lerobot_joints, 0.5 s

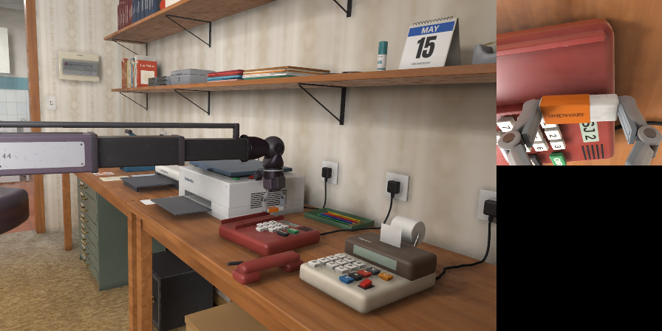R joints -38 203 181 -5 -89 -97, 742 520 72, 6 -6 -100, 70 71 0, 61. Torso joints 546. Camera 886 -698 392, -18 97 -15, 98 19 3
{"j1.pos": -38.1, "j2.pos": 202.6, "j3.pos": 181.3, "j4.pos": -5.1, "j5.pos": -89.4, "j6.pos": -97.3, "grip.pos": 87, "t1.pos": 545.9}

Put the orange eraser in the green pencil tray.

{"j1.pos": -37.2, "j2.pos": 241.9, "j3.pos": 221.0, "j4.pos": 1.9, "j5.pos": -89.7, "j6.pos": -80.2, "grip.pos": 73, "t1.pos": 545.4}
